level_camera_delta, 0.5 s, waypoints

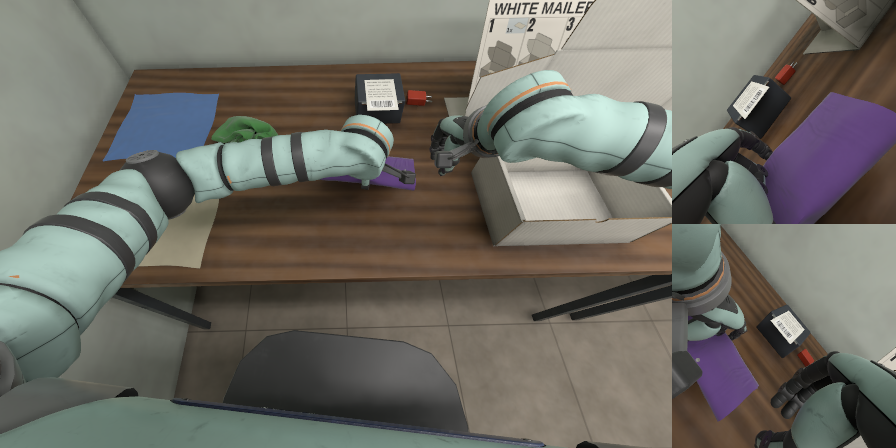R 175 392 330, 0 100 0, -11 0 99, 23, tips 13 21 104, 18 57 106, 3 57 105. L 62 487 384, 0 100 1, -17 1 -99, 43, tips 14 -5 96, 12 -84 98, 5 -38 53. Base. Head 6 54. Camera 565, -1 88 47, 100 1 0

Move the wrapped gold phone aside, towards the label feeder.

R500500500500500500501t500500500i499500500m500500500 L504517518500500500484t499491498i501519500m500500500 B500500500
